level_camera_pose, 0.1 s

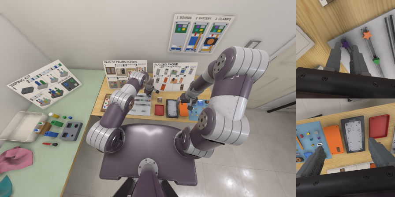R 264 661 312, 0 100 0, -100 0 6, 94. L 10 867 521, 0 100 1, -67 1 -74, 23. Base. Camera 1711, 0 88 48, 100 0 0
R566665328500600500400500506094 L502717380500600501433501426023 B500500500

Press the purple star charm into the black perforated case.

hold
